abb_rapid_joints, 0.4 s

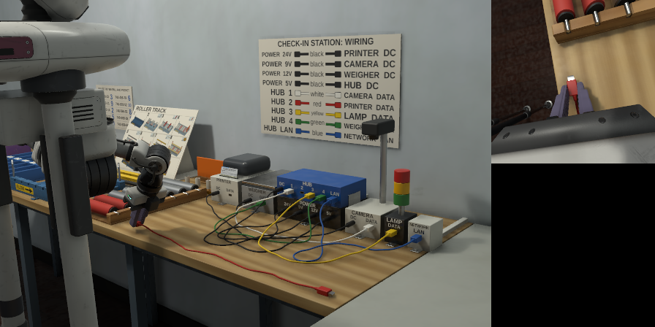R joints -91 105 105 134 -68 -90 -135, 545 268 32, 0 51 -86, 100 0 0, 17. Torso joints 591. Base. Camera -360 -1030 523, 71 67 -21, 68 -73 -4
MoveAbsJ [-90.7,104.6,105.0,134.1,-68.2,-90.4,-135.4], vmax, fine, tool0;
g_MoveTo 16.8;
Set_torso [590.6];
Set_base [0.0,0.0,0.0];

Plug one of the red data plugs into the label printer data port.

MoveAbsJ [-89.6,107.2,100.5,132.5,-69.7,-86.0,-122.2], vmax, fine, tool0;
g_MoveTo 0.0;
Set_base [-0.1,0.0,0.0];
